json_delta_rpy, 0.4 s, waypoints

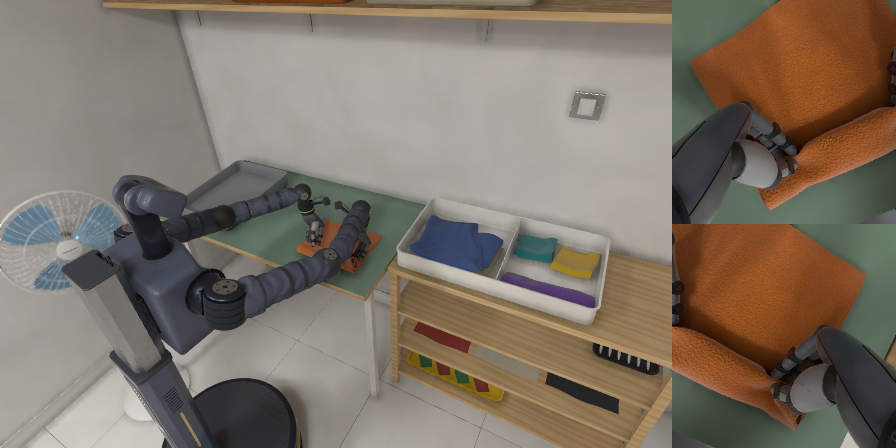R 647 -145 792, -61 13 -78, 79 9 -60, 3, tips 15 35 124, 21 53 126, 4 54 125, -13 51 122, -28 54 110. L 632 12 793, -57 -26 -78, -79 -9 61, 2, tips 15 -36 124, 21 -53 126, 4 -52 124, -13 -52 122, -29 -54 110. Base. Camera -283 -960 1880, 59 54 -60, 62 -78 -9

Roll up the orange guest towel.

{"right": {"position": {"x": 2.9, "y": 0.7, "z": 1.2}, "rotation": {"roll": 0.6, "pitch": -2.8, "yaw": 0.0}, "grip": 0.28, "thumb": {"thumb_x": -0.1, "thumb_y": -8.5, "thumb_z": -0.4}, "index": {"index_x": -0.1, "index_y": 14.6, "index_z": -1.6}, "middle": {"middle_x": 0.0, "middle_y": 14.0, "middle_z": 1.0}, "ring": {"ring_x": 0.0, "ring_y": 16.2, "ring_z": -0.3}, "little": {"little_x": 0.7, "little_y": 15.9, "little_z": -1.2}}, "left": {"position": {"x": 2.4, "y": 0.8, "z": 1.1}, "rotation": {"roll": 0.0, "pitch": -2.8, "yaw": 0.0}, "grip": 0.27, "thumb": {"thumb_x": -0.1, "thumb_y": 8.9, "thumb_z": -0.2}, "index": {"index_x": -0.2, "index_y": -14.2, "index_z": -0.3}, "middle": {"middle_x": 0.0, "middle_y": -15.0, "middle_z": 1.0}, "ring": {"ring_x": 1.0, "ring_y": -15.4, "ring_z": -0.8}, "little": {"little_x": 0.9, "little_y": -15.5, "little_z": -0.4}}, "base": {"forward": 0.1, "left": 0.0, "turn_left": 0.0}}
